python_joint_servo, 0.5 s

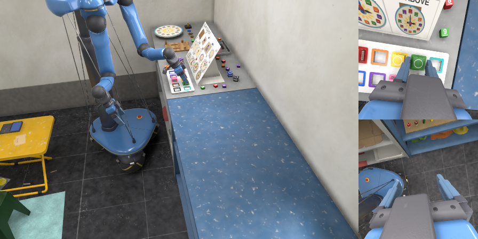R joints 73 -7 120 28 -112 -84, 259 -464 773, 40 16 -90, 38 -93 0, 94. L joints -39 24 89 -23 -99 54, 554 -53 827, 41 17 -90, 38 -93 0, 41. Torso joints 586. Base. Camera 972 -1713 1884, -21 74 -63, 97 24 -4
right.servo_j([1.269, -0.127, 2.096, 0.490, -1.963, -1.464])
right.gripper.move(0.094)
left.servo_j([-0.675, 0.425, 1.554, -0.404, -1.730, 0.947])
left.gripper.move(0.041)
torso.move(0.586)
base.move(0.000, 0.000, 0.000)

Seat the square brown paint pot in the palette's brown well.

right.servo_j([1.269, -0.126, 2.094, 0.490, -1.962, -1.464])
left.servo_j([-0.525, 0.220, 1.909, -0.258, -1.736, 0.512])
left.gripper.move(0.046)
